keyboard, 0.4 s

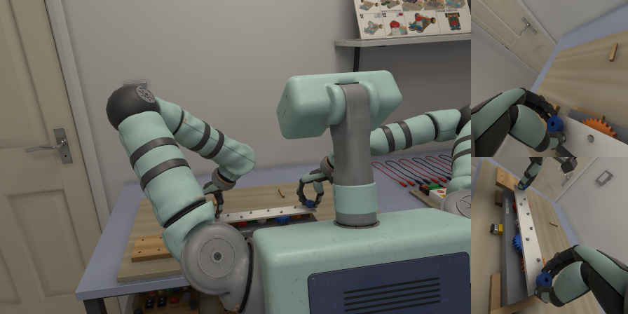R 188 457 802, 0 100 1, -75 -1 66, 19, tips 14 24 104, 20 56 105, 6 56 105. L -96 456 766, 0 100 0, 94 0 -33, 23, tips 13 -20 104, 20 -56 105, 5 -56 106. Base. Camera 1382, -2 36 93, 100 6 0

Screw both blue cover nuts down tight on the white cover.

R> a3 r1 s1 e45 l1 x17 thumb 0 10 -3 index -1 -5 -1 middle 0 -5 -1 L> a2 e45 x20 thumb 1 -20 -5 index -1 6 -2 middle 0 6 -3
